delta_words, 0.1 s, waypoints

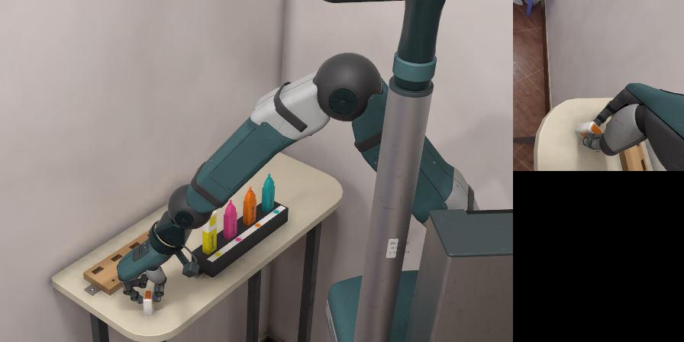R -165 1046 1128, 14 98 16, -99 14 -2, 6, tips 15 32 125, 15 61 126, 7 44 74. Base. Camera 1083, 2 56 83, 100 -3 0

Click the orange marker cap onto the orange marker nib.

R up 11 cw 1 close 6t500506498i501494498m500500496 B500500500
